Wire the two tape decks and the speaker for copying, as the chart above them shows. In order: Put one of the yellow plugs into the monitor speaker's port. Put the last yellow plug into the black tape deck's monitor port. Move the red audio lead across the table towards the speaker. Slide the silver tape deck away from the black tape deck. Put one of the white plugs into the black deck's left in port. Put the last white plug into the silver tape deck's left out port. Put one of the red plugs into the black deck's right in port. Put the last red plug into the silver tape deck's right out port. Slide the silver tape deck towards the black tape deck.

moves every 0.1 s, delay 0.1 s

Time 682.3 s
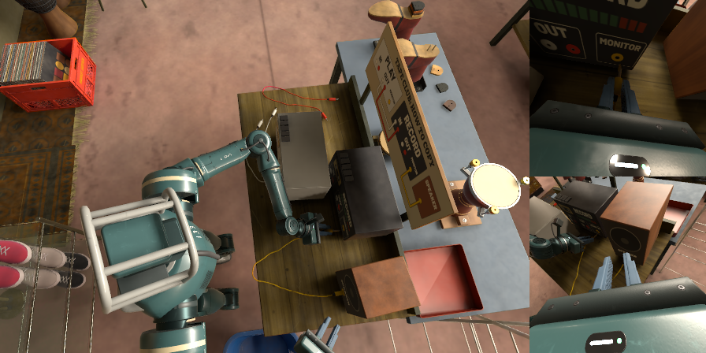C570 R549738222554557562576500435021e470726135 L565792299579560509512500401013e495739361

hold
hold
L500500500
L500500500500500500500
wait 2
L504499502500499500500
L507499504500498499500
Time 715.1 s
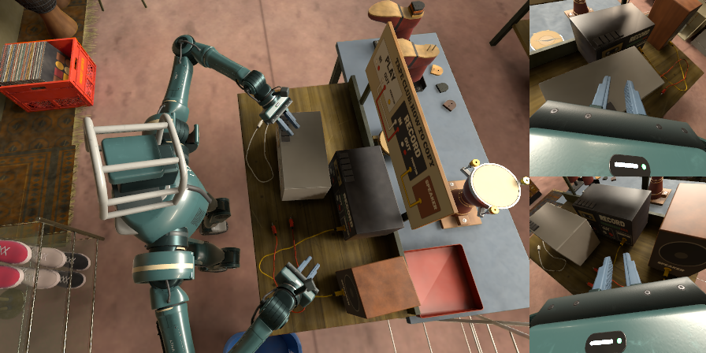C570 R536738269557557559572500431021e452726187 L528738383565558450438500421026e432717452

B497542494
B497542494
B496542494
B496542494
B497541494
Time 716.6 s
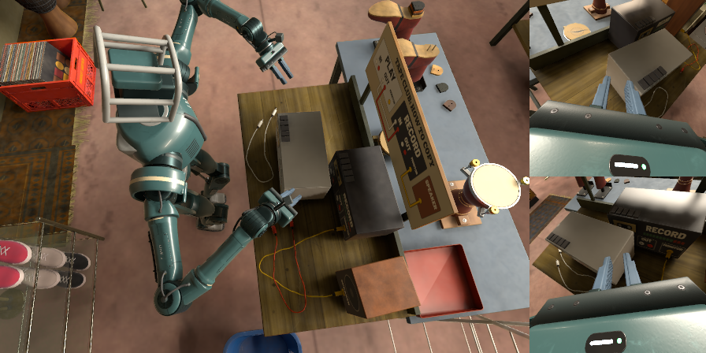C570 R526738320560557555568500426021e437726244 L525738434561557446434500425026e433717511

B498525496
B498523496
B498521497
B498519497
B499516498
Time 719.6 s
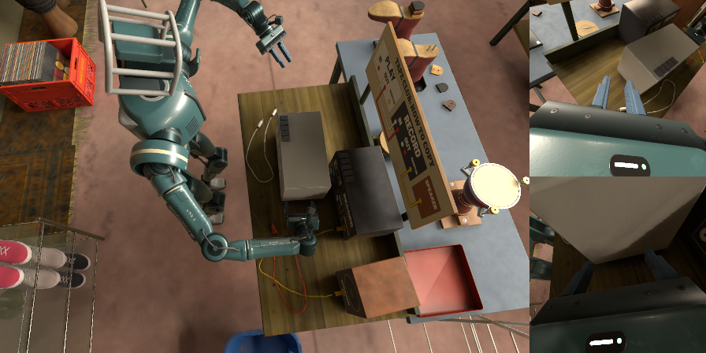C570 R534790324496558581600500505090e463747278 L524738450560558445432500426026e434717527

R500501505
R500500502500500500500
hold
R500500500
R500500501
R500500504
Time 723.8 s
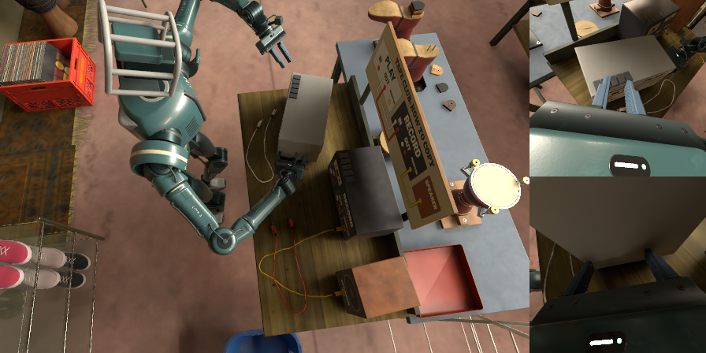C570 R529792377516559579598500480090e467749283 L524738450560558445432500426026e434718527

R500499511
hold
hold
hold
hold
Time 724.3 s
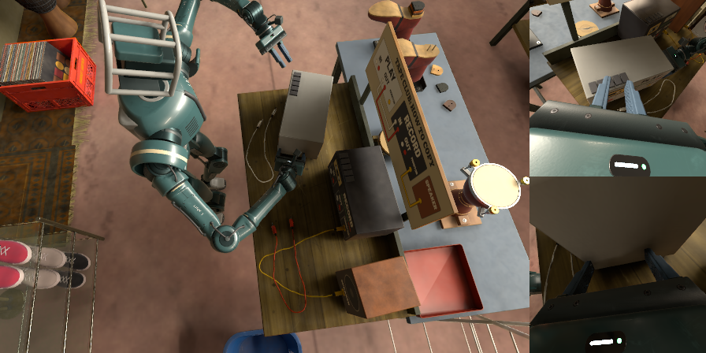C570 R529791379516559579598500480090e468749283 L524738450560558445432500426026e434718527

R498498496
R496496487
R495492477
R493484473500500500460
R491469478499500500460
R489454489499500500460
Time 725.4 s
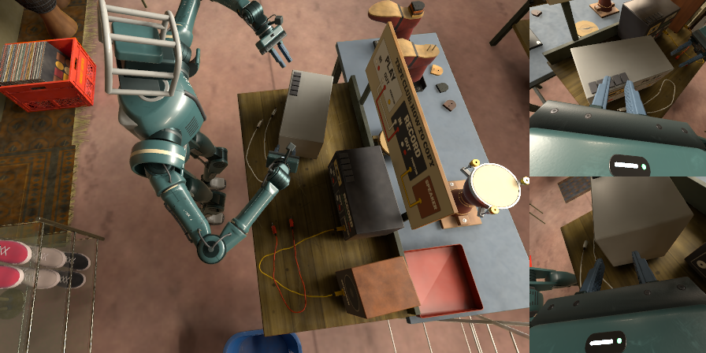C570 R519760373518561577598500478041e463733275 L524738450560557445432500426026e434718527

R474472538499505501500
R472487543499505501500
R472499546499506501500
R475512547499508501500
R479521546499509501500
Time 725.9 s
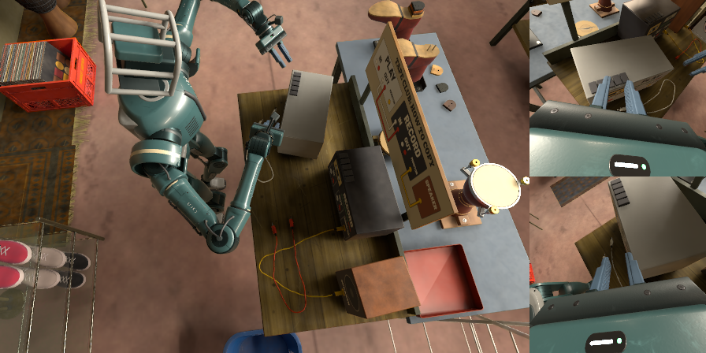C570 R506752394525564573595500468027e475726285 L524738450560558445432500426026e434717527

R485529544500509501500
R491534542500510501500
R500538539501510500500
R507541536501510500500e515532542
R514544532500509500500
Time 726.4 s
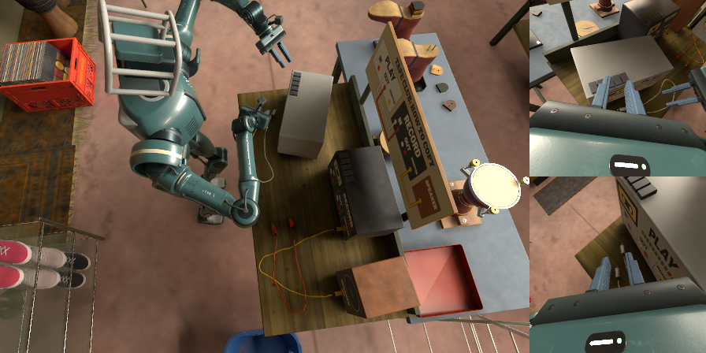C570 R502768417536564567588500453027e488739307 L524738450560558445432500426026e434717527

R518545528500508500500
R519545524500506499500
R518543520500504499500e497527522
R513534514e497519516
R509524508500502500500e497513509
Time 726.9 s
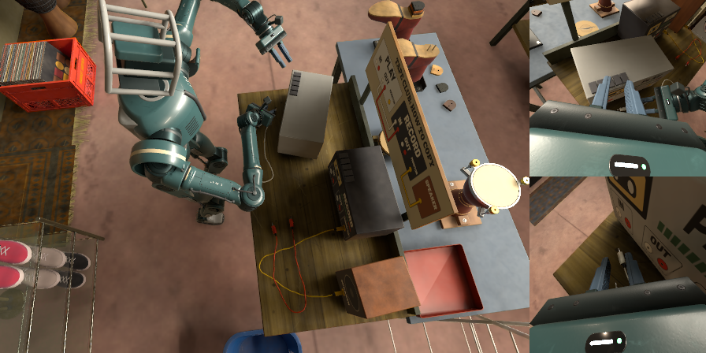C570 R511792430543564563582500443027e488753321 L524738450560558445432500426026e434717527

R505512503
hold
hold
hold
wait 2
R503505504
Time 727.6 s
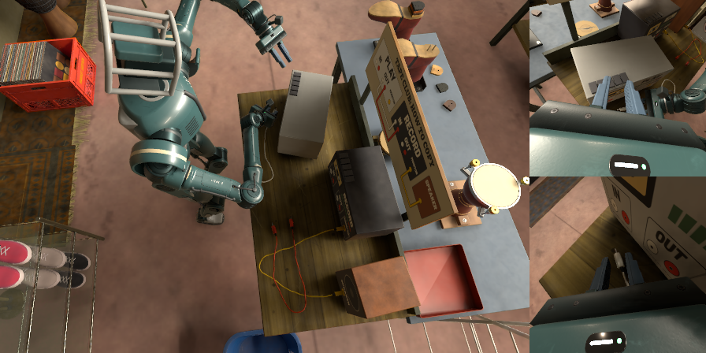C570 R512795431544564562582500442027e487755323 L524738450560558445432500426026e434717527

R506511508
R505514509500501500500
R503513506
R501513503
R501512500
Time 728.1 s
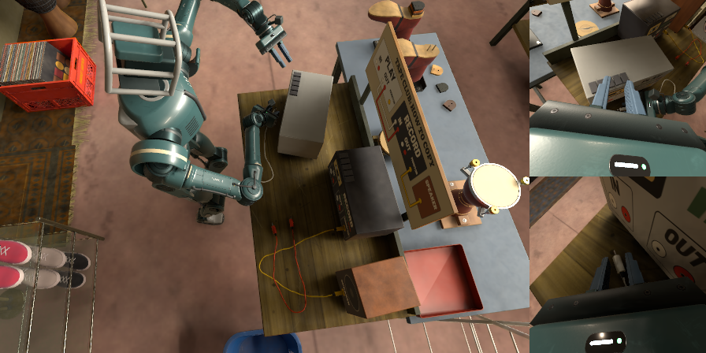C570 R514802434545564562581500441027e486759326 L524738450560558445432500426026e434717527

R500507500
hold
hold
R501503500500500501473
R501502500
hold
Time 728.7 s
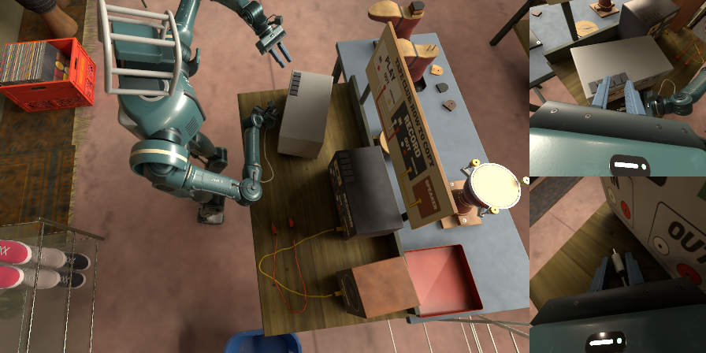C570 R515802434546564562581499441020e486760326 L524738450560558445432500426026e434717527

hold
hold
hold
hold
R496493503
R496485502e506489501
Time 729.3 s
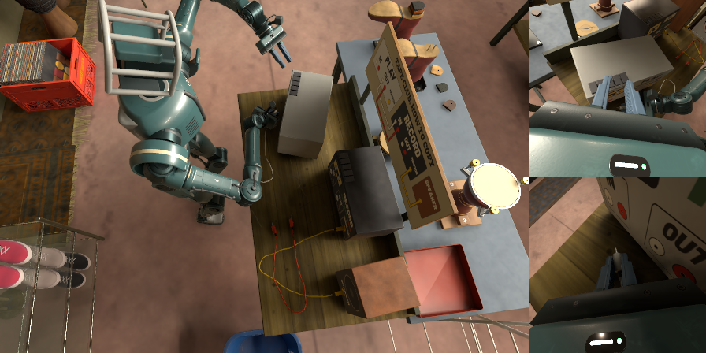C570 R515802434546564562581500441013e486759326 L524738450560558445432500426026e434717527

R499475500
R500471498499501500500
R497462497499503500500
R494455495499505501500e508477501
R491451490499506501500e508473499
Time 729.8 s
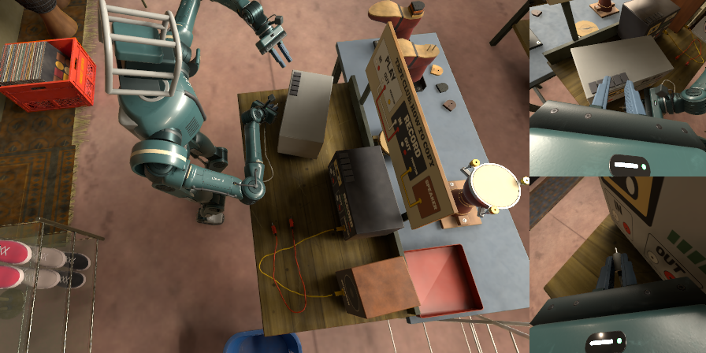C570 R513787434546565561580500439013e490750326 L524738450560557445432500426026e434718527

R490451485499507501500e507473497
R492452479499507500500e505475492
R495454473499508500500e503475488
R501459467499508501500e501473480
R507464461499509501500e497477475
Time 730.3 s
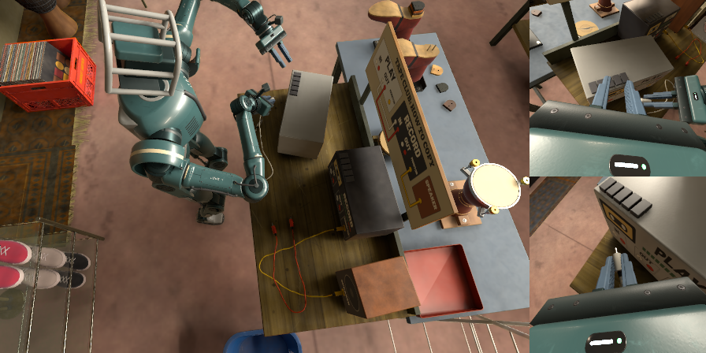C570 R509762423553566553571499430013e492736320 L524738450560557445432500426026e434718527

R513471456499509501500e493482468
R518476453499509500500
R522484451499509500500
R524487451499510500500
R524494451500510501500
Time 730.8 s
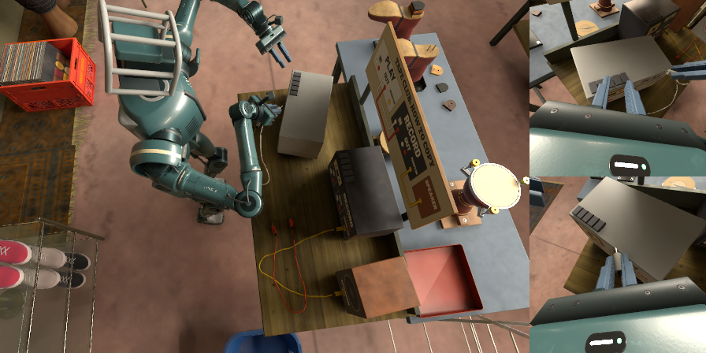C570 R517749400560567543559499419013e486730302 L524738450560557445432500426026e434717527

R525499450500510500500
R526505450500510500500
R526510452500510500500e476503468
R527516454500510499500
R527522457500510499500
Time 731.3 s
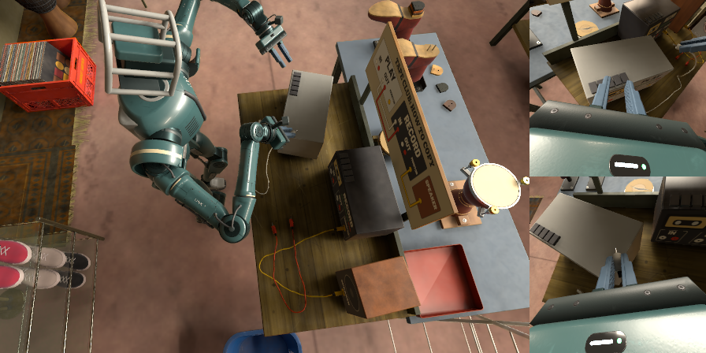C570 R531752372568567531542499409013e474732285 L524738450560557445432500426026e434717527

R527529461500509499500
R526534467500509499500
R526540476501509499500
R527544484501509499500
R527546491500508499500e505519510
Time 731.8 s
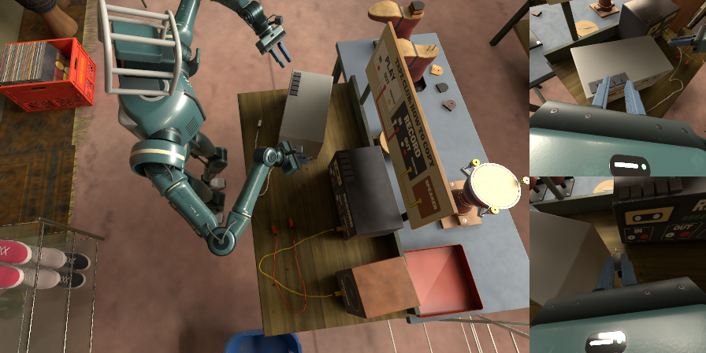C570 R543768357572566521528500404013e468741281 L524738450560558445432500426026e434717527

R528545496500508499500e508520514
R529541501501507499500e511519518
R528537504501506499500
R523526504501505499500
R517517503500503499500
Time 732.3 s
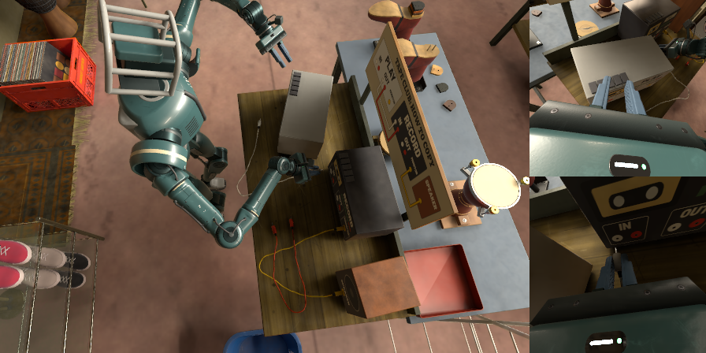C570 R558790356575565512516500401013e473750289 L524738450560558445432500426026e434717527

R509507502
hold
hold
hold
hold
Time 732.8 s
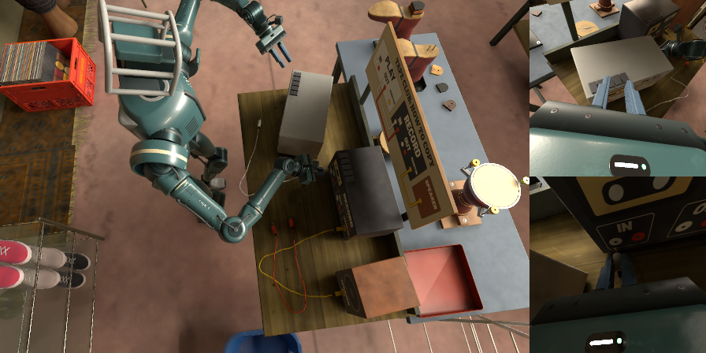C570 R561793356576564511514500401013e474751291 L524738450560557445432500426026e434717527

R504498500500501500500
R508498500
R508498501500501500500
R506499501
R505499501
R506500501
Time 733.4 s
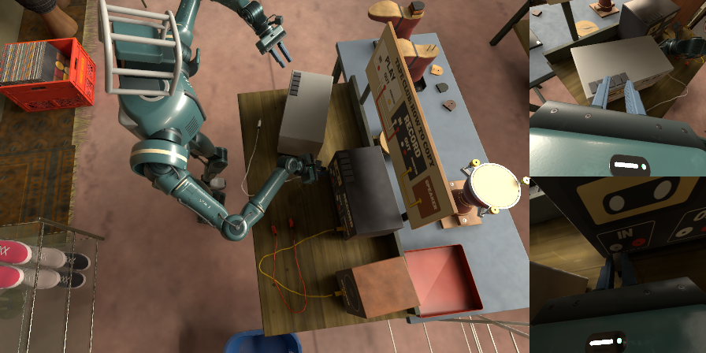C570 R564792356576564510513500401013e476751293 L524738450560558445432500426026e434717527

hold
hold
hold
R505499501501500499500
R509499501
R511499502500500498500
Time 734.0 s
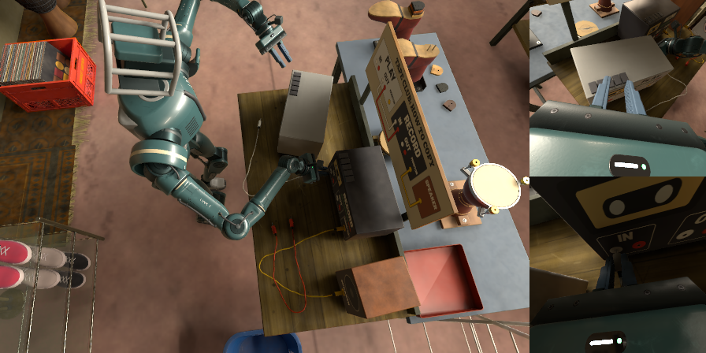C570 R566792356576564510512500401013e476751294 L524738450560557445432500426026e434717527

R512499502
R515499502500500497500
R515499502501500496500
R512499501501500498500
R511498500
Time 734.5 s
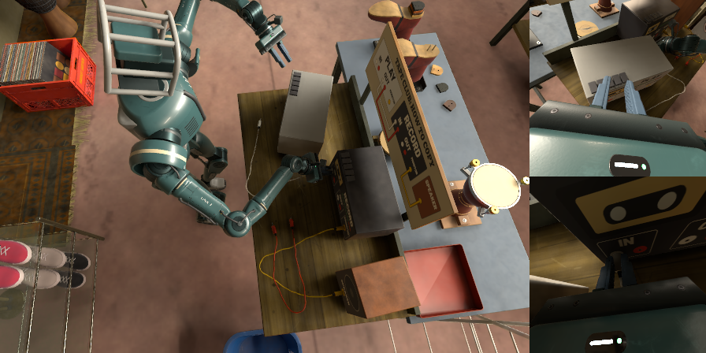C570 R568792357577563509512500401013e478752296 L524738450561557445432501426026e434717527

R511498500500499499500
hold
hold
R514499502500500497500
R516499503500500496500
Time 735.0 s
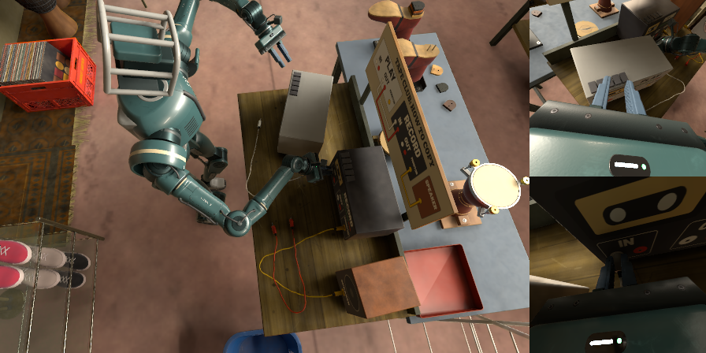C570 R568792357576564509512500401013e478752297 L524737450561557445432501426026e434717527

hold
R516499502501499496500
hold
hold
R508499501500499499500
R501499500500499500500
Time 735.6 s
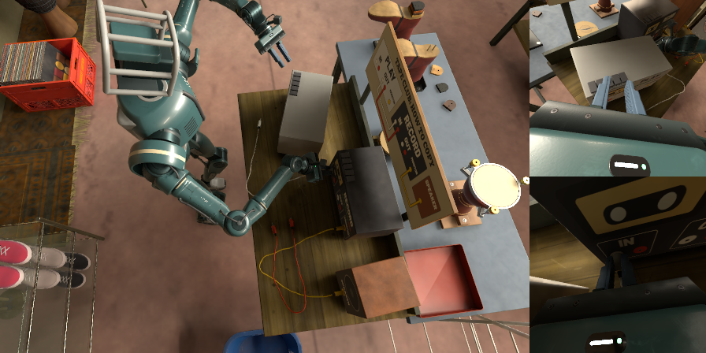C570 R568792357577564509512500401013e478752297 L523737450561557445432501426026e434717527

R499499500500499500500
hold
hold
hold
hold
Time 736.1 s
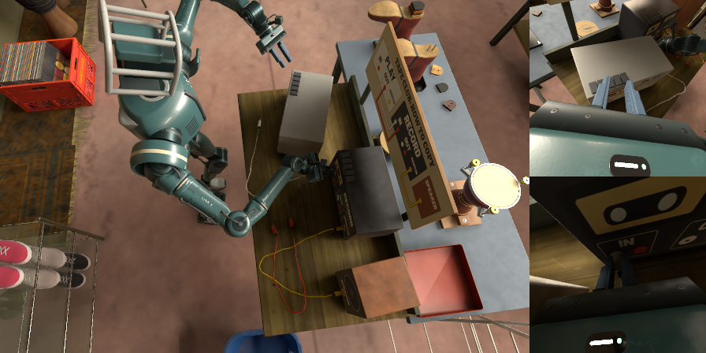C570 R568792357576564509512500401013e478752296 L525738450560558445432500426026e434717527

R500499500500499500510
R500499500500499500509
R500500500
R500500500e501496499
R496494499
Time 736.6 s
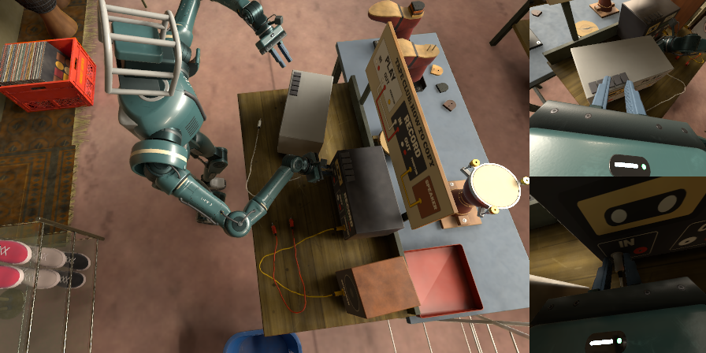C570 R568792357576564510513500401022e478751296 L524738450560558445432500426026e434717527

R491485498
R486479498
R484474499500498500500
R479466501501495501500
R474459504501492501504
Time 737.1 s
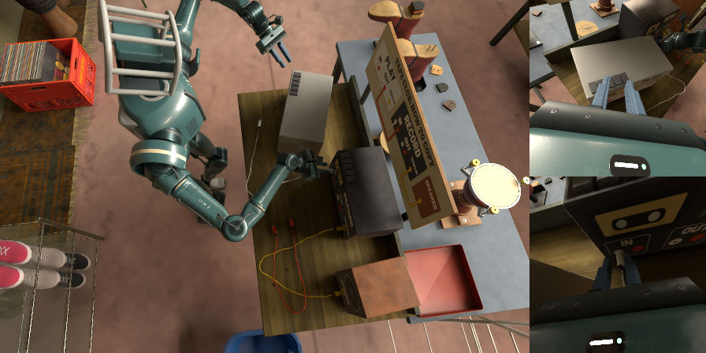C570 R561780357576564513516500401022e475746290 L524738450560557445432500426026e434717527

R470456509501488501500
R467456513501485501500e491477483
R465459518501483501500e493477487
R463462523501482501500e495480491
R461467529501480501500e497485494
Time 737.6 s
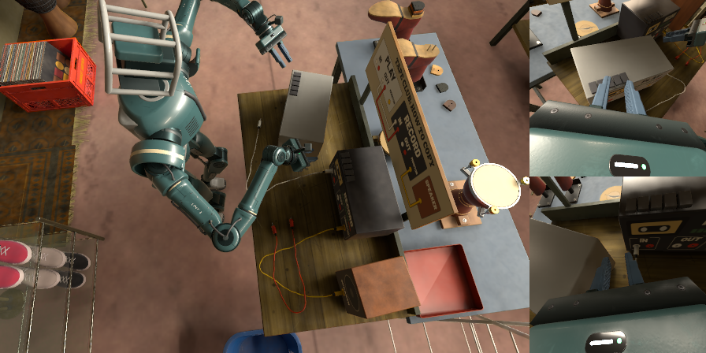C570 R544758365569565533541502409026e471735282 L524738450560557445432500426026e434718527

R459472533501479501500e500488498
R458479538501478500500e504492503
R458486541501478500500e507494506
R458494543501479500500
R459498544501479500500
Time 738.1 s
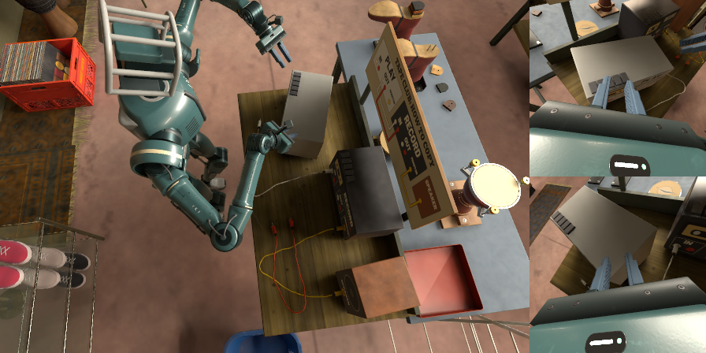C570 R522748384551564557572504431026e474731284 L524738450560557445432500426026e434718527

R460507544500480500500
R462514542500481499500
R465524539501481499500
R469532535501483499500
R475541529501484499500
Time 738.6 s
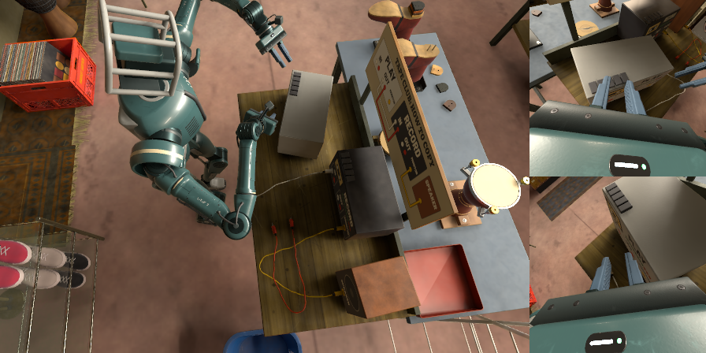C570 R504758406530564571591503459026e481738294 L524738450560558445432500426026e434718527

R481547523501486498500e500526509
R488552516501488498500e496525506
R492553512501489498500
R496552510501491499500
R498548509501494499500
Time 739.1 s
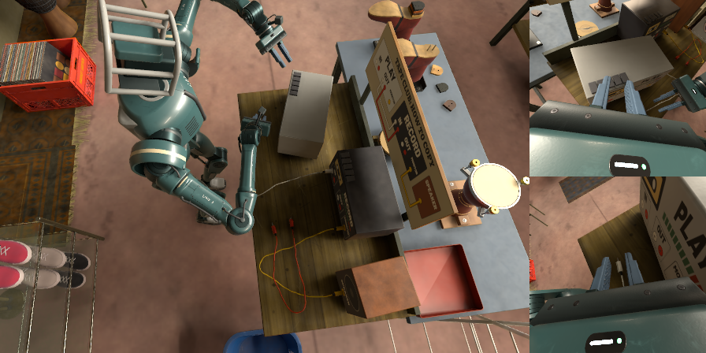C570 R497786415515562577598501481026e479752298 L524738450560558445432500426026e434717527

R500538507500496499500
R500525506
R501512504
R501504501500500500500
hold
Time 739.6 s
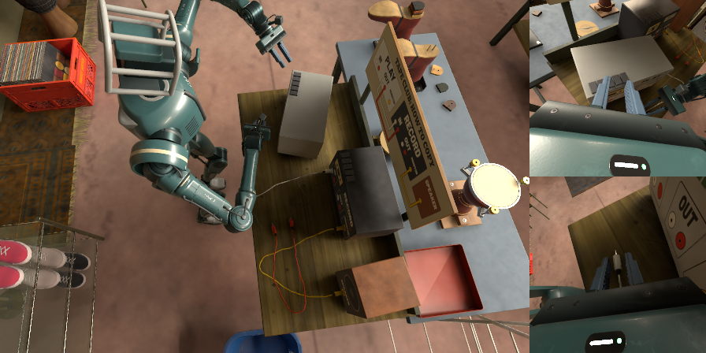C570 R497796417513561578599500484026e478757301 L524738450560558445432500426026e434717527

hold
hold
R498505505
R497510509
R497513509e502507509
R499513505
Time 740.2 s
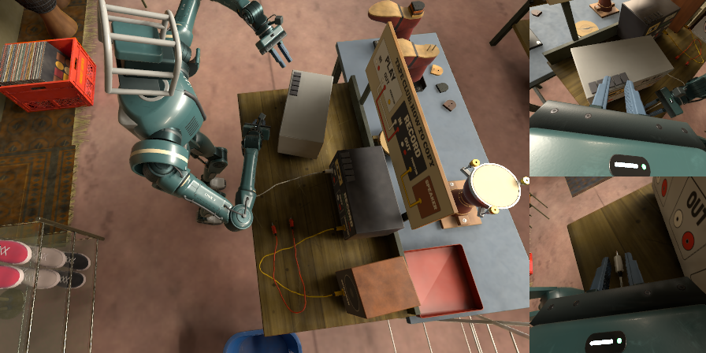C570 R497799420513562578599500484026e478760304 L524738450560558445432500426026e434717527

R499512502
R499511501
R500507500
R500503500
hold
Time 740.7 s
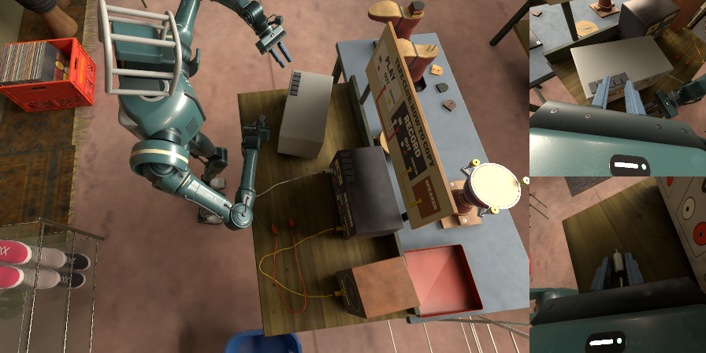C570 R496802420513561578599500484026e478762304 L524738450560557445432500426026e434718527

hold
R500502500499500500474
R500501500
hold
hold
hold
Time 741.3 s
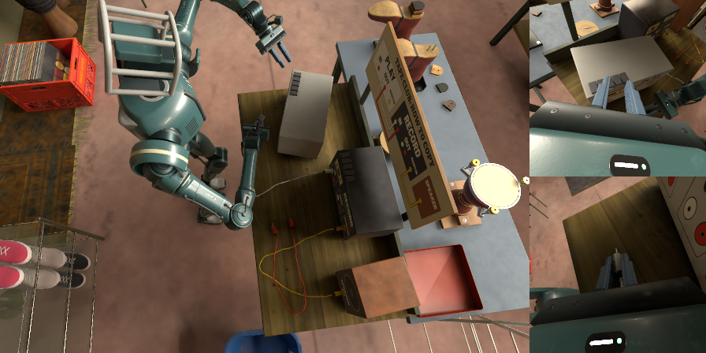C570 R496802420513562578599500484013e478761304 L524738450560557445432500426026e434718527

R501500500500500500500
hold
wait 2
R501493500 L507502496
R500484500500501500500 L515504490501500501500
R501478500498505501500 L525507483502501502500
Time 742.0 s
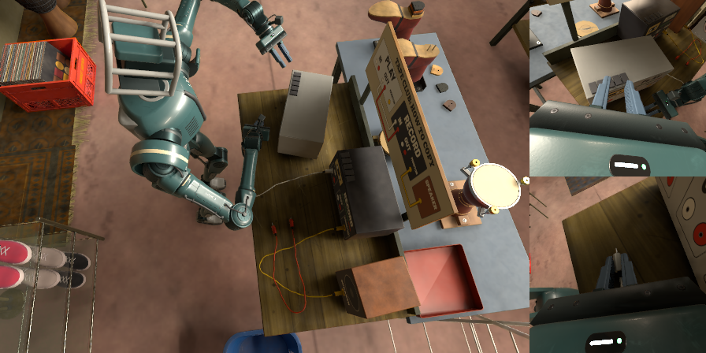C570 R496800420513562578599500483013e478760304 L527739449560558445432500426026e437716526

R502478499497510502500 L533509479503502503494
R503481500495517502500e503503511 L538512475503502503500
R506485501494523503500 L540513474504503503500
R509490504495527503500 L541514473504503503500
R511495507496528503500 L541514474504504503500
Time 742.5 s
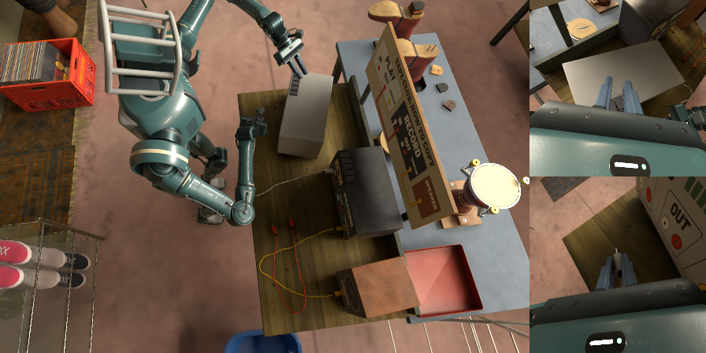C570 R499791420531568567590501457013e480763311 L544744437555564446429501429020e460707515

R512497509497528503500 L541514473504505503500e543496464
R512498509498528502500 L542513474504505504500
R512500508499528501500e502509540 L542511473505506504500
R512500508500528500500e504501539 L541508473505506504500
R512501507501528499500e509490538 L538510474505507503500
